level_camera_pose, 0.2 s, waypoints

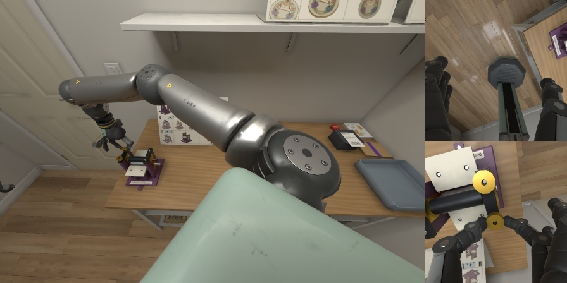R -422 528 431, -3 100 1, -99 -3 16, 19, tips 0 -20 145, 23 78 145, 0 16 146, -23 78 146. L -547 330 84, 0 100 0, 59 0 81, 126, tips 0 76 145, 23 -74 147, 0 -74 147, -23 -74 147. Base. Head -54 48. Camera 703, 0 75 67, 100 0 0
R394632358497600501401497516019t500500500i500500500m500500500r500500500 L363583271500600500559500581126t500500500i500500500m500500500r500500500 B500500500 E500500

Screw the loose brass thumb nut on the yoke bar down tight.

R395630358497600501401497516023t500497499m500503500r500501500
